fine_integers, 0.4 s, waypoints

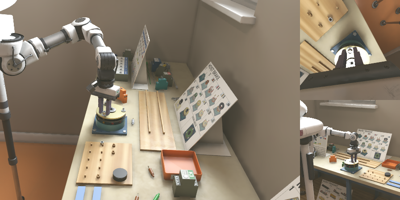R 655 -154 101, 0 0 -100, -90 43 0, 21. Base. Camera 692 -1167 684, 13 88 -45, 99 -9 11
65549,-15446,10115,-16774,26561,-2,2118,0,0,0

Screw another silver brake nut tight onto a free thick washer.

65520,-15428,10118,-20309,23994,-1,1065,1,5,-1
